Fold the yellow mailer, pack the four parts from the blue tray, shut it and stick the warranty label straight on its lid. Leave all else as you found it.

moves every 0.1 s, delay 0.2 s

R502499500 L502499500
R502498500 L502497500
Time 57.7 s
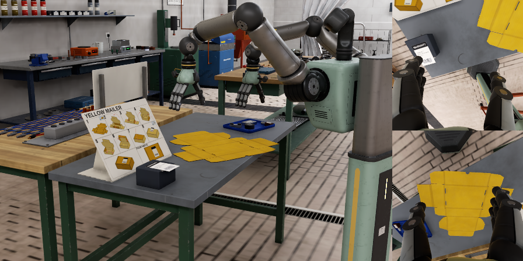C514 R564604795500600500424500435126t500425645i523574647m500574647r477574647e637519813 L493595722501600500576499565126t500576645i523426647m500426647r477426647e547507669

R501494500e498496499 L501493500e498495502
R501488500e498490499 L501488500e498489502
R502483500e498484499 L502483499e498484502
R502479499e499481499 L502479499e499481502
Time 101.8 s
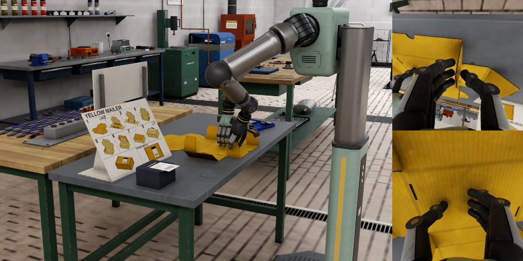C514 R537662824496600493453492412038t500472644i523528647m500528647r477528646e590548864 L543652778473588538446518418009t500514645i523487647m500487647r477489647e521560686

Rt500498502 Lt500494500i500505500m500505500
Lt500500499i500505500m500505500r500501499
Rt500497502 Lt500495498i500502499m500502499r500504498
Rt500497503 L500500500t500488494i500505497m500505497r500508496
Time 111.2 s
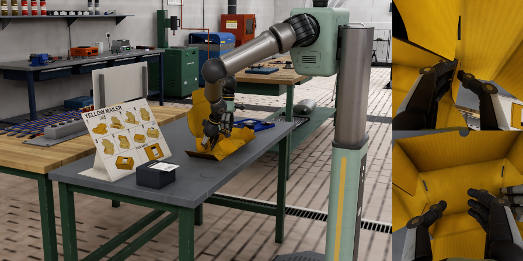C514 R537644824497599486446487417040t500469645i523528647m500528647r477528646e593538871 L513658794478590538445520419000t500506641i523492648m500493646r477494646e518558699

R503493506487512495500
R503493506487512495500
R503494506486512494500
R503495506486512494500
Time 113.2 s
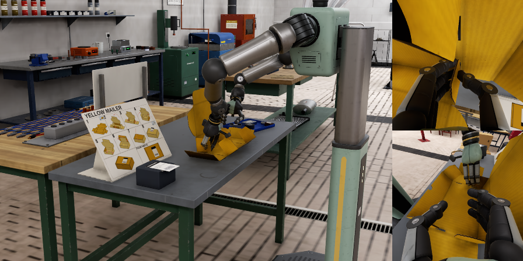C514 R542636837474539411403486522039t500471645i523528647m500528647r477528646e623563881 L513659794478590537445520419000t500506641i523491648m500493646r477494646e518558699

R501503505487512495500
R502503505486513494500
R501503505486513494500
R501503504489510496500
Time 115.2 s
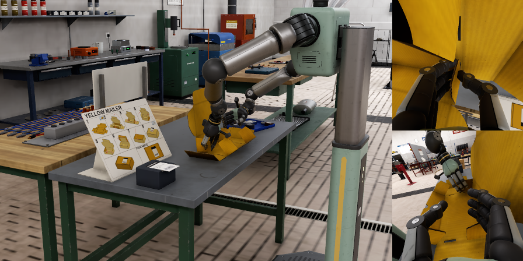C514 R542640841452513413414511549039t500471645i523528647m500528647r477528646e631574876 L513659794477590537445520419000t500506641i523491648m500493646r477494646e518558699

R500509498 Lt500494497i500505497m500505498r500505498
R502508499r500504501 Lt500500499i500499500m500501500r500501500
Rr500507502 Lt500501500m500499500r500501500
Rr500508502 Li500499500r500500499
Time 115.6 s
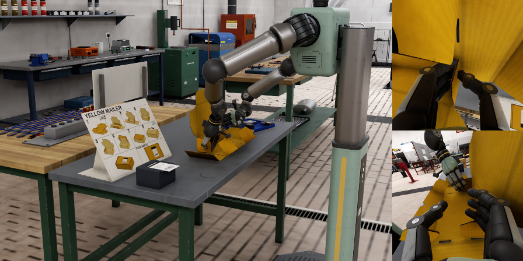C514 R540642840454514412412509547039t500471645i523528647m500528647r477522645e622574873 L513659794478590537445520419000t500507642i523491648m500492646r477493646e518558699

Rr500510502 Lt500501500i500499500m500499500
R502504499r500511501 Lt500502500i500498499m500498499r500498499
Rr500512501 Lt500508501i500493499m500493499r500493500
Rr500512501 Lt500516503i500487499m500488500r500486500
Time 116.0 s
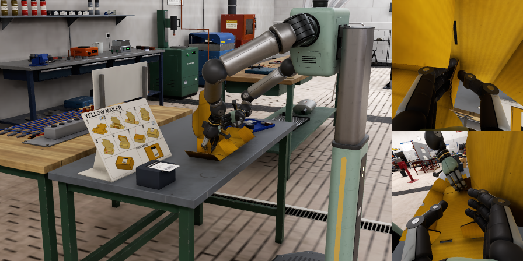C514 R540643840454514412412509547039t500471645i523528647m500528647r477522646e622574873 L513660793479591536445520419000t500508641i523489648m500490647r477492646e518559699

Rr500512501 Lt500516503i500484499m500489501r500486501
Lt500511502i500488499r500491500
Rr500511501 Lt500505501i500497500r500497500
L500499500t500501501i500502500
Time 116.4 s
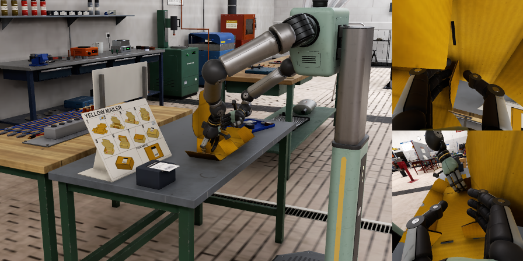C514 R539643840454514412412509547039t500471645i523528647m500528647r477527647e622574873 L513661793479591536445520419027t500523644i523475646m500479647r477478647e518559700

R504505499 L502489497499499499500
R505507498 L505476494498499497500
R506508498 L506469492498499496500
R507508498 L507468491498498496500i500501500
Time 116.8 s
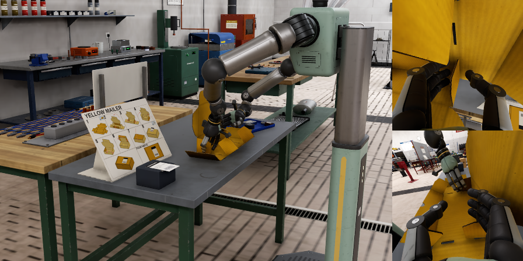C514 R540643840454514412412508547039t500471645i523528647m500528647r477529647e623574873 L514658792480592535446519418029t500524645i523476646m500478647r477478646e518558699

R507508498 L508468491498498496500
Rr500505500 L510471491498498496500e494483497
R505508499r500503500 L518477490
L528484488
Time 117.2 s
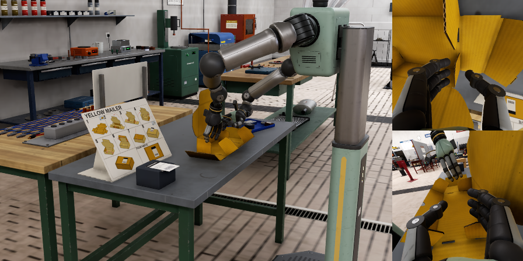C514 R540643840454514412412507547039t500471645i523528647m500528647r477532647e623574873 L517644788485594532449520416029t500524645i523477646m500478647r477478646e516552695

Rr500502500 L536491487500500501500
Rr500502500 L540495486500500502500
Rr500501500 L540497485500500502500
L536498486501500502500
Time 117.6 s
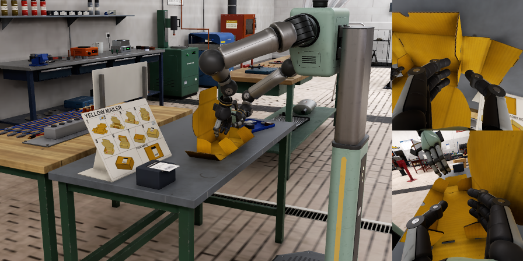C514 R540643840454514412412506547039t500471645i523528647m500528647r477531647e624574873 L532638782484594532450520416029t500524645i523477646m500478647r477478646e515550691

Rr500501500 L517502491503500506500
Rr500499500 L496506495505500511500e506506482
L490506497504500509500
L494502498
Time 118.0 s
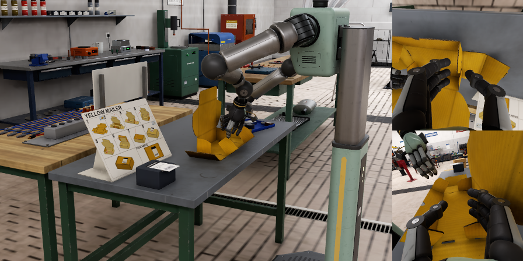C514 R540643840454514412412506547039t500471645i523528647m500528647r477530647e624574873 L540638778478591535448519417029t500524645i523477646m500478647r477478646e517553689

hold
Rr500499500
hold
hold
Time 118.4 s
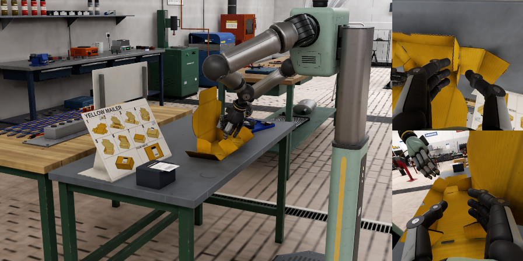C514 R540643840454514412412506547039t500471645i523528647m500528647r477529647e623574873 L538639777473589537447519417029t500524645i523477646m500478647r477478646e518553685

hold
Rr500499500 L499499501
hold
hold
Rr500499500
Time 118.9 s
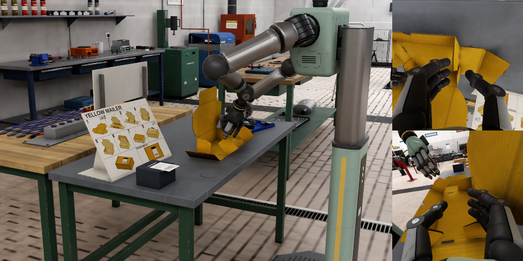C514 R540643840454514412412506547039t500471645i523528647m500528647r477528647e623574873 L538639777473589537448519417029t500524645i523477646m500478647r477478646e518553685

hold
L500503501
L498510504
L495517507500499501500
Rr500498500 L494519508500498501500
L495519508500498500500t500497500i500502500m500503500r500502500
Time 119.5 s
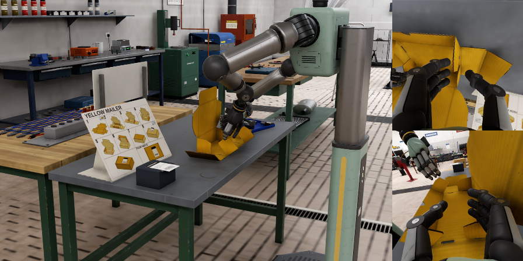C514 R540643840454514412412506547039t500471645i523528647m500528647r477528647e623574873 L537641778473589537448519417029t500524645i523477646m500478647r477478646e519554686

L496518508t500495500i500504500m500505500r500504500
L496515507501499500500t500495500i500504500m500505500r500504500
L498508504t500495500i500504500m500505500r500504500
Lt500495500i500504500m500505500r500504500
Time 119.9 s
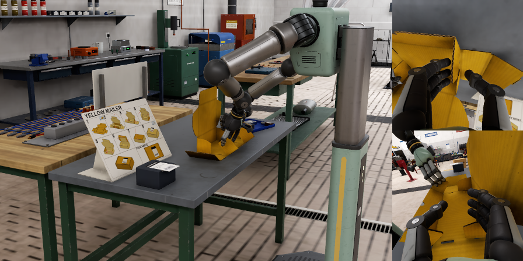C514 R540643840454514412412506547039t500471645i523528647m500528647r477528647e623574873 L534650782471589536450518416023t500521645i523480646m500481647r477480646e520559689

Lt500495500i500504500m500505500r500504500
Lt500495500i500504500m500505500r500504500
Lt500495500i500504500m500505500r500504500
Lt500495500i500504500m500505500r500504500
